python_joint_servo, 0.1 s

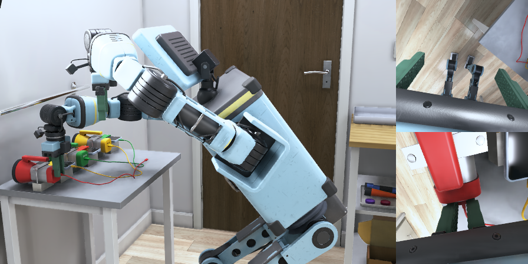R joints 131 14 -91 54 -86 94 -116, 673 -133 64, -1 0 -100, -41 -91 1, 14. L joints 163 23 -88 82 -58 109 -114, 490 106 323, 0 0 -100, 0 -100 0, 110. Torso joints 242. Base. Camera 381 1585 621, -11 -96 -24, -99 12 -1
right.servo_j([2.293, 0.250, -1.580, 0.940, -1.508, 1.637, -2.024])
right.gripper.move(0.014)
left.servo_j([2.838, 0.403, -1.532, 1.439, -1.017, 1.905, -1.997])
left.gripper.move(0.110)
torso.move(0.242)
base.move(0.000, 0.000, 0.000)

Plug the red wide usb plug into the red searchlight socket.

right.servo_j([2.294, 0.234, -1.586, 0.898, -1.525, 1.626, -2.053])
right.gripper.move(0.000)
left.servo_j([2.835, 0.400, -1.533, 1.433, -1.019, 1.905, -2.002])
